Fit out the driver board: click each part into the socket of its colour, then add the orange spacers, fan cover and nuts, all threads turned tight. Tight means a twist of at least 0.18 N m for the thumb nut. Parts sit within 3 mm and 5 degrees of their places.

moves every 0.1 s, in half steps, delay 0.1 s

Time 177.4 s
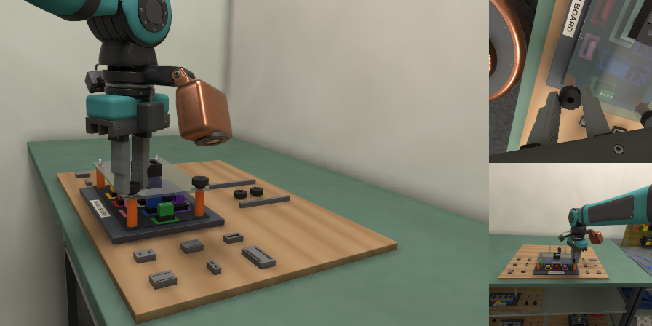C514 R456547382500600500555500583025

R499498499500650500500
R499498499500650500500
R499498499500650500500
R499498499500642500500
R499498499500602500500
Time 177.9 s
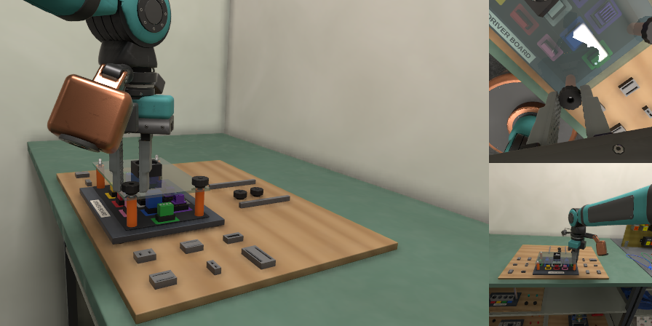C514 R456547382500600500600500494025

R499498499500558500500
hold
hold
hold
hold
R499498499500502500510
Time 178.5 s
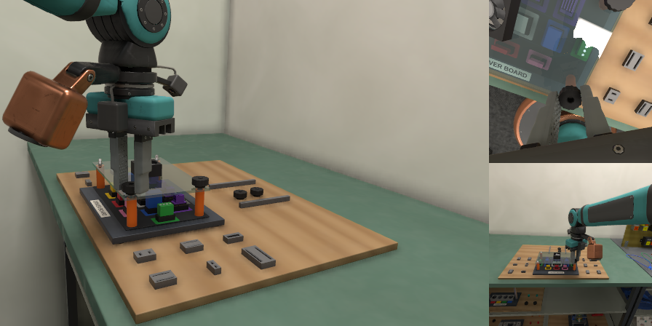C514 R456547382500600500592500460025

R499498499500502500509
hold
hold
R499498499500476500500
R499498499500432500500
R499498499500388500500
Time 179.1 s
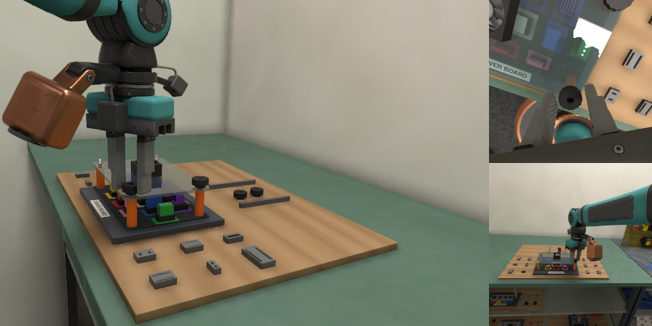C514 R456547382500600500592500461034

R499498499500362500500
R499498499500354500500
R499498499500354500500
R499498499500352500500
R499498499501352499500
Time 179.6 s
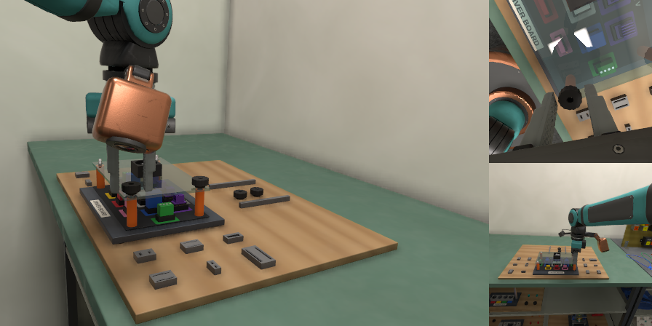C514 R457547382499600500589501545034

R499498499501352499500
R499496499501352499500
R499496499501352499500
R499498499501352499500
R499498499501354499500
